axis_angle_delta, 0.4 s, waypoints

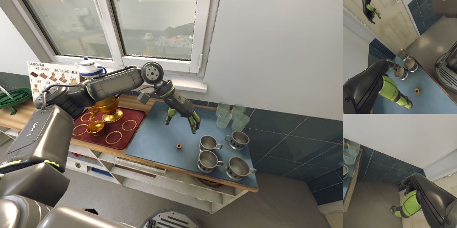R 341 -442 302, -1 -1 -100, 88 -48 0, 38, tips 15 10 124, 15 84 125, 6 43 74, -10 40 66, -22 39 60. L 407 60 196, 0 -1 -100, 10 100 -1, 96, tips 15 10 124, 24 -103 125, 6 -104 125, -10 -40 66, -22 -39 59. Base. Head 14 43. Camera 101 19 545, 71 18 -68, 25 -97 0

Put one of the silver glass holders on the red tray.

right gripper: 3.8; thumb: 0.0 0.0 0.0; index: 0.0 0.0 0.0; middle: 0.0 0.0 0.0; ring: 0.0 0.0 0.0; little: 0.0 0.0 0.0
left position: -2.9 -9.4 -6.1; rotation: 0.01 0.01 -1.00 26.5; gripper: 9.6; thumb: 0.0 0.0 0.0; index: 0.0 0.0 0.1; middle: 0.0 0.0 0.0; ring: 0.0 0.0 -0.1; little: 0.0 0.0 0.0
base: 0.0 0.0 0.0
head: -0.1 0.0
